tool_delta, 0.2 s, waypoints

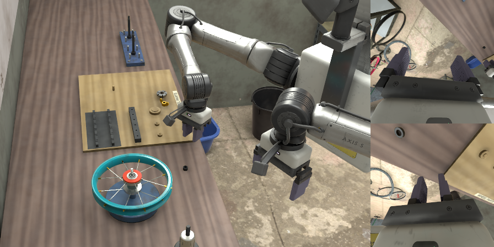R 64 913 1181, -1 100 0, -78 -1 62, 28. L 230 690 748, 0 100 0, -64 0 77, 94. Base. Camera 1830, 3 60 80, 100 -5 0

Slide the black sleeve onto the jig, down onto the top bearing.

R501500500500500499500 L500500500 B500500500
